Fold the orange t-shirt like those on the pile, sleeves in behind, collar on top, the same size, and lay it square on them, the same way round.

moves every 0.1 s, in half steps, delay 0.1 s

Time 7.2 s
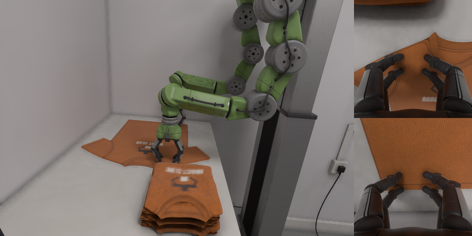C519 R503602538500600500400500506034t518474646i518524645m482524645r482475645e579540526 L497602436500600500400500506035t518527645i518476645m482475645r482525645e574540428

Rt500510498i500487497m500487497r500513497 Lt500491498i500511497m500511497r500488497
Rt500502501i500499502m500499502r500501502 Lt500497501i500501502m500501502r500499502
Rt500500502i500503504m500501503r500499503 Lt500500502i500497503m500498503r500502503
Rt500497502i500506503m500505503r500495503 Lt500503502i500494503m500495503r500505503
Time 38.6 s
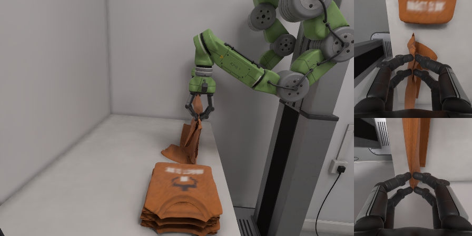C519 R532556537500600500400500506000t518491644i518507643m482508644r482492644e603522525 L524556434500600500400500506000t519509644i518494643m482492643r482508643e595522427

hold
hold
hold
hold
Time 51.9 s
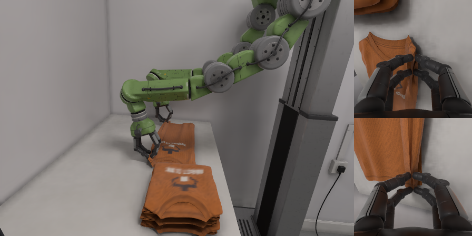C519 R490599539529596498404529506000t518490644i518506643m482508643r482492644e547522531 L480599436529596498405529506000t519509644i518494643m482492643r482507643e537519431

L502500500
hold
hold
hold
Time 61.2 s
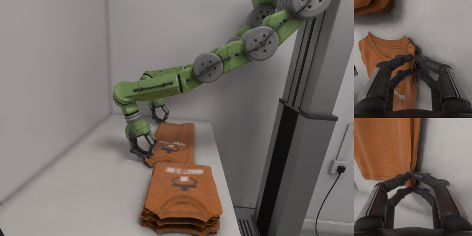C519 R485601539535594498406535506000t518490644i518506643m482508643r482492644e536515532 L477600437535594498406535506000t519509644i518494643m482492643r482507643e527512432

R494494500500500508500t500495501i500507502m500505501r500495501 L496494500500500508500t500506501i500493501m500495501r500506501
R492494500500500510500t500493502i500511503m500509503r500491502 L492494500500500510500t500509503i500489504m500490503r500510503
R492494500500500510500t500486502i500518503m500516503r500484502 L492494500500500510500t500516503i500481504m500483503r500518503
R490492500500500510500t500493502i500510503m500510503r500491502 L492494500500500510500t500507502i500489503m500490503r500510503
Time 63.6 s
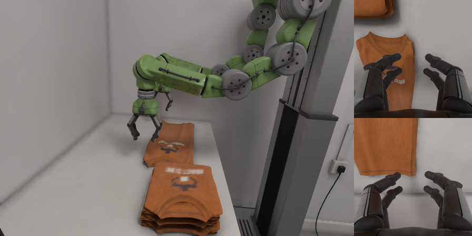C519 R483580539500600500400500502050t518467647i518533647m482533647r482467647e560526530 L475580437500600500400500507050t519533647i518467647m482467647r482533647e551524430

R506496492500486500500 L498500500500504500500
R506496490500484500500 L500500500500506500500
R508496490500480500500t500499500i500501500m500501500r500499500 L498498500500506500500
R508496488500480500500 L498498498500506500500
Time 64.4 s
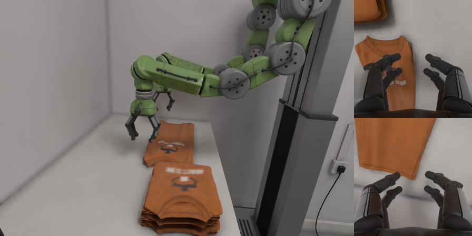C519 R485579534500600500404500474051t518466647i518534647m482534647r482466647e562526528 L473580437500600500401500515051t519534647i518466647m482467647r482533647e550523430

R509496482500472502500i500501500r500499500 L496500500500508500500m500499500
R509498480500472500500 L496500500500508500500
R509498478500472500500t500499500i500501500m500501500r500499500 L496498500500508500500
R507498476500470500500i500501500r500499500 L496498500500510500500
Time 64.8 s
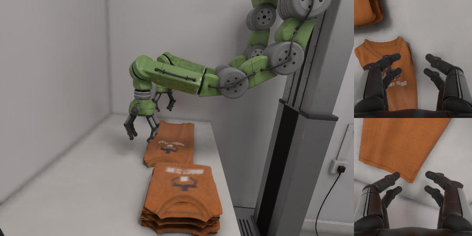C519 R486579530500600500410500457053t518466647i518534647m482534647r482466647e563526527 L472581437500600500402500521051t519534647i518466647m482466647r482533647e549523430

R507498474500468500500t500499500i500501500 L494500500500510500500t500501500i500499500r500501500
R509498474500466500500i500501500r500499500 L494500500500510502500
R509498474500466500500t500499500i500501500m500501500r500499500 L494498500500510502500
R509496472500466500500i500501500 L496498500500510500500
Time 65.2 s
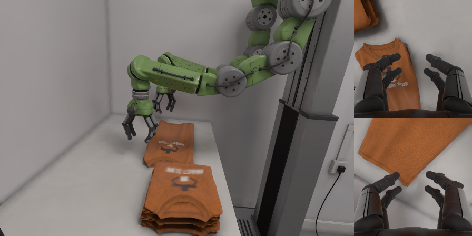C519 R488579524499600500425500434054t518465647i518535647m482535647r482465647e565526525 L470581437500600500404500529053t519534647i518466647m482466647r482534647e547522431

R509498470500466500500t500499500i500501500m500502500r500498500 L496500500500510500500i500499500m500499500r500501500
R507500468500466500500i500501500 L494500500500510500500
R507498468500464500500t500499500i500502500 L494500500500510500500
R507498468500464500500 L494500500500512500500
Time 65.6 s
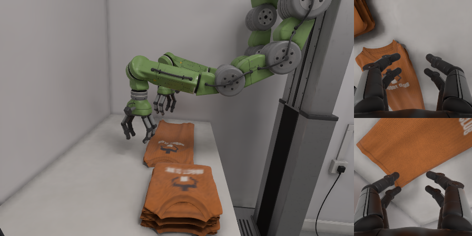C519 R489579517499600500444500417056t518464647i518536647m482536647r482463646e566526523 L468581437500600500407500536053t519534647i518465647m482465647r482535647e545521431

R507498468500464500500t500499500m500501500r500499500 L494500500500512502500t500501500m500499500r500501500
R507498466500464500500 L494498500500510502500
R507498464500464500500 L494498500500510500500
R507500464498464500500 L494498500500510500500
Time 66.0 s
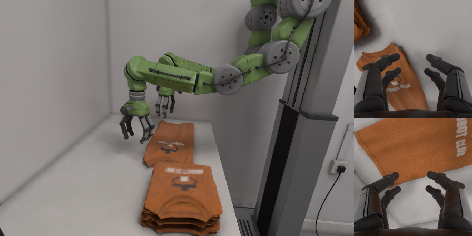C519 R490578510499600501469500405058t518463647i518537647m482537647r482463646e567525521 L466581437500600500410500544054t519535647i518465647m482465647r482535647e543520431

R505500464498464500500 L494500500500510500500t500501500i500499500m500499500r500501500
R505500464500466500500 L496500502500512500500
R505500462500466500500 L496498502500510500500
R507502460500466500500 L496498500500510502500
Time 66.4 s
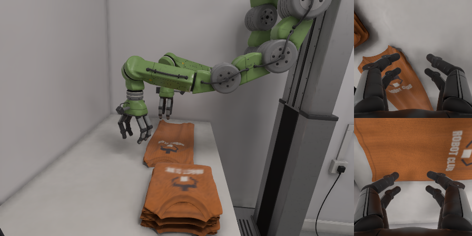C519 R491579503500600500492500400058t518463647i518537647m482537647r482463646e567525519 L465581437500600500414500550055t519536647i518465647m482464647r482536647e542519431

R507502460500466500500 L494500500500510502500t500501500i500499500m500499500r500501500
R505502460500468500500 L494500500500510500500
R503502462498468500500 L494498500500510500500
R503502462498470500500 L496498500500508500500
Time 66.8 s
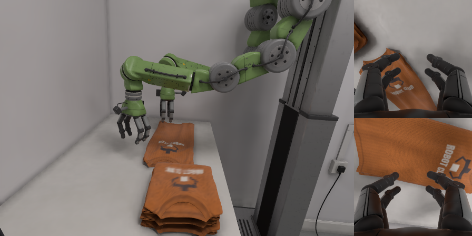C519 R492579493500600500521500402058t518463647i518537647m482537647r482463646e565524515 L463582437500600500418500557057t519537647i518464647m482464647r482536647e540518431

R503502462500472500500 L496500500500508500500i500499500
R503502462500472502500 L496500502500508500500
R503502464500472502500 L498498502500508500500
R505504468500474500500 L498498500500508502500
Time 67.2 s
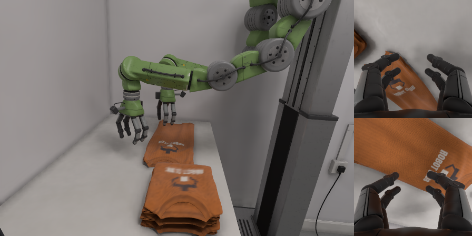C519 R492580485499600500542501409058t518463647i518537647m482537647r482463646e564523512 L462582437500600500422500562057t519537647i518463647m482464647r482536647e539517431

R505502468498476500500 L496498500500508502500t500501500m500499500r500501500
R503502470498478500500 L498498500500506500500
R501502472500480500500 L498498502500506500500
R501502474500482500500 L498500502500506500500
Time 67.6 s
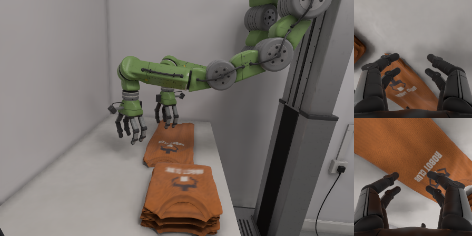C519 R492581478500600500557500418058t518463647i518537647m482537647r482463646e563522509 L461582437500600500425500566058t519537647i518463647m482463647r482537647e538516431

R503502476500482500500 L498498500500506500500
R503502476500484500500 L500498500
R501500480498486502500 L500498500500504500500i500499500
R503500484498488502500 L500498502
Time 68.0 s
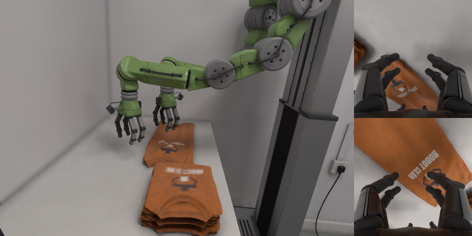C519 R492582472500600500567500426058t518463647i518537647m482537647r482463646e561521507 L460582437500600500428500569058t519537647i518463647m482463647r482537647e537516431

R504500488500490500500 L500498502500502502500
hold
hold
hold
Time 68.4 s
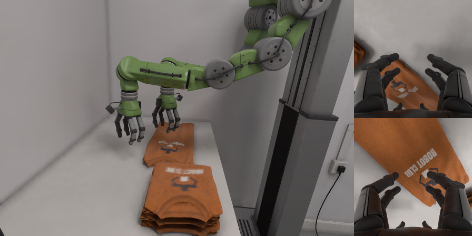C519 R492582470500600500571500430058t518463647i518537647m482537647r482463646e561521506 L459582437499600500429499570059t519537647i518463647m482463647r482537647e537516431

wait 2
R500498502
R500498504 L502498502
hold
R502500502
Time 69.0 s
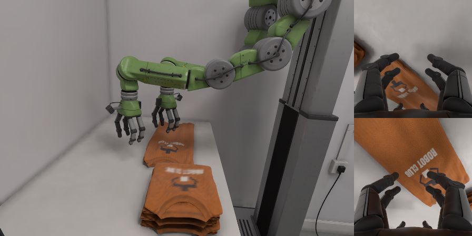C519 R492582470500600500571500430058t518463647i518537647m482537647r482463646e561521506 L459582437499600500429499570059t519537647i518463647m482463647r482537647e537516431

hold
hold
B499502498
B497506490
R502498500 L502498500 B494513479
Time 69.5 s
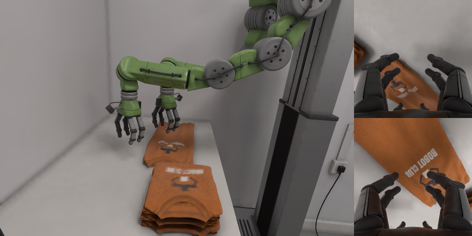C519 R492582471500600500570500429058t518463647i518537647m482537647r482463646e562521506 L459582438500600500430500571059t519537647i518463647m482463647r482537647e537516431

B491520468
B489527459
B487533450
B484538441
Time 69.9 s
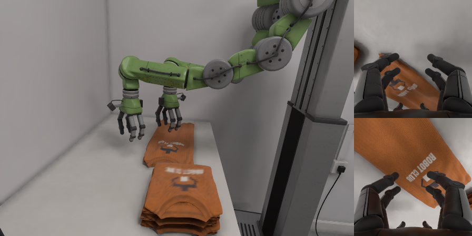C519 R497582474500600500562500421058t518463647i518537647m482537647r482463646e569521500 L460582446499600500439500579059t519537647i518463647m482463647r482537647e536516429

B483542433
B482546428
B481549425
B480550422
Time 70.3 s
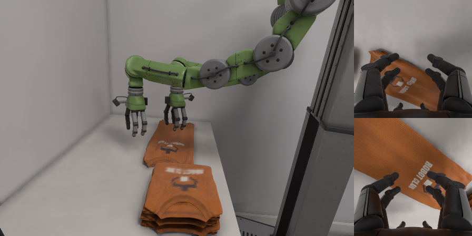C519 R505582479500600500543500410058t518463647i518537647m482537647r482463646e582521489 L463582459500600500457500590059t519537647i518463647m482463647r482537647e534516427

B481551421
B481551421
B481550423
B482547427
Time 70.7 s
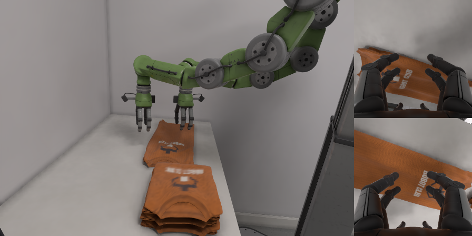C519 R515582482500600500521500402058t518463647i518537647m482537647r482463646e592521474 L469582472500600500479499598059t519537647i518463647m482463647r482537647e531516425

B483543432
B484539438
B486534447
B488529455
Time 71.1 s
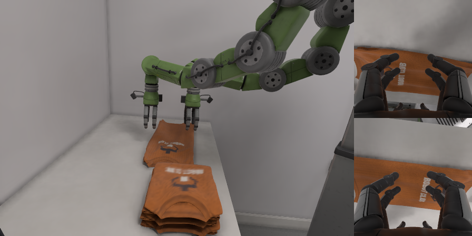C519 R523582482500600500502500400058t518463647i518537647m482537647r482463646e597521460 L477582482500600501498499600059t519537647i518463647m482463647r482537647e528516423

B490522465
B493515476
B496509487
hold
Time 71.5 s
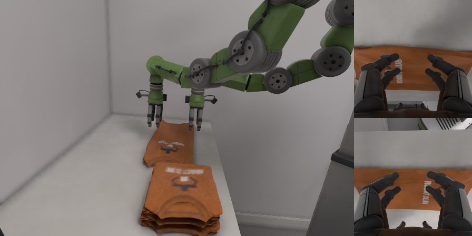C519 R526582482500600500494500400058t518463647i518537647m482537647r482463646e599521454 L480582485500600501506499600059t519537647i518463647m482463647r482537647e527516423

hold
hold
hold
hold
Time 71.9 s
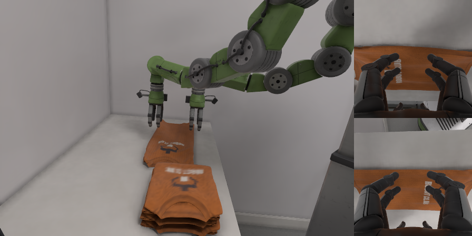C519 R527582482500600500494500400058t518463647i518537647m482537647r482463646e599521454 L480582485500600500506500600059t519537647i518463647m482463647r482537647e527516423

R498502499 L503502497
R496506499 L503508500
R493512502 L505512504
R490514502500502500500 L505514504500502500500
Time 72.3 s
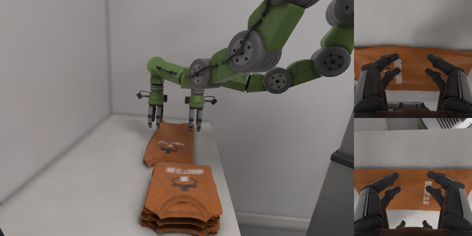C519 R525584482500600500494500400058t518463647i518537647m482537647r482463646e598521454 L480584485500600501506499600059t519537647i518463647m482463647r482537647e527516423

R490516502 L506518502
R490518502 L506520502
R492522501 L506520502
R492522501499502502500 L504522501500502500500
